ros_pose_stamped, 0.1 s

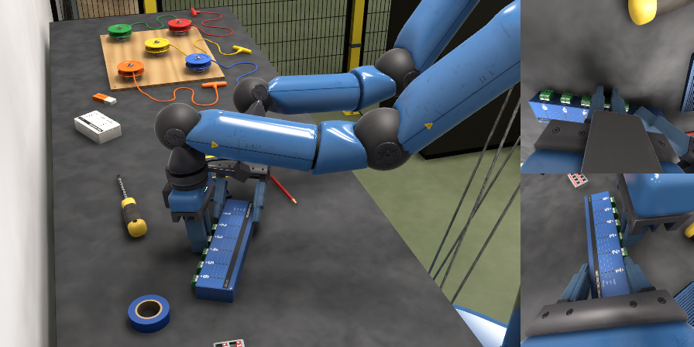R 569 172 880, 8 70 -70, 99 -11 0, 60. L 627 231 865, -12 2 -99, -12 -99 0, 15. Base. Camera 475 1090 1565, 5 -84 -54, -100 -6 0
right_pose: {position: {x: 0.5694, y: 0.1715, z: 0.8796}, orientation: {x: -0.689, y: -0.614, z: -0.286, w: 0.256}}
right_gripper: {position: 0.0599}
left_pose: {position: {x: 0.6268, y: 0.2312, z: 0.8651}, orientation: {x: -0.996, y: 0.062, z: 0.058, w: 0.005}}
left_gripper: {position: 0.0148}
base: {forward: 0.0000, left: 0.0000, turn_left: 0.000}

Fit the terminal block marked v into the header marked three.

right_pose: {position: {x: 0.5801, y: 0.1703, z: 0.8773}, orientation: {x: -0.700, y: -0.601, z: -0.301, w: 0.242}}
right_gripper: {position: 0.0502}
left_pose: {position: {x: 0.6174, y: 0.2317, z: 0.8627}, orientation: {x: -0.995, y: 0.062, z: 0.075, w: 0.003}}
left_gripper: {position: 0.0000}
